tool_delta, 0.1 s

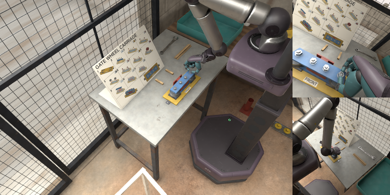R 208 1014 910, -14 97 -17, -77 0 64, 6, tips 18 32 106, 18 61 108, 7 44 66, -10 42 59, -22 40 54. Base. Camera 1883, -5 81 59, 100 6 0

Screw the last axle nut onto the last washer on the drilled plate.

R499500502500488500506t500495501i500505500m500500500r500500499l500500499 B500500500
